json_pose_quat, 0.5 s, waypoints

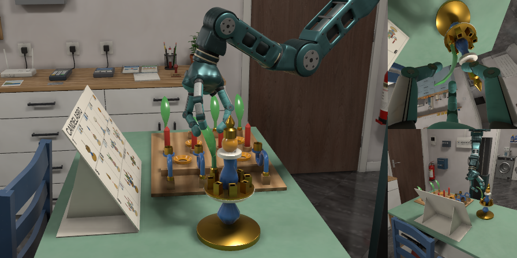R 590 288 249, 0 58 -81, -62 64 45, 45, tips 0 -32 152, 26 15 152, -27 15 152. Base. Camera 707 1234 571, -9 -94 -32, -100 10 -1
{"arm": {"position": [0.590, 0.288, 0.249], "rotation": [0.099, -0.315, 0.899, 0.287], "gripper": 0.045, "thumb": [0.000, -0.032, 0.152], "index": [0.026, 0.015, 0.152], "middle": [-0.027, 0.015, 0.152]}, "base": [0.000, 0.000, 0.000]}

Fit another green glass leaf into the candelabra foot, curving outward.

{"arm": {"position": [0.610, 0.226, 0.288], "rotation": [0.042, -0.309, 0.908, 0.279], "gripper": 0.046, "thumb": [0.000, -0.032, 0.153], "index": [0.027, 0.015, 0.153], "middle": [-0.028, 0.016, 0.153]}}
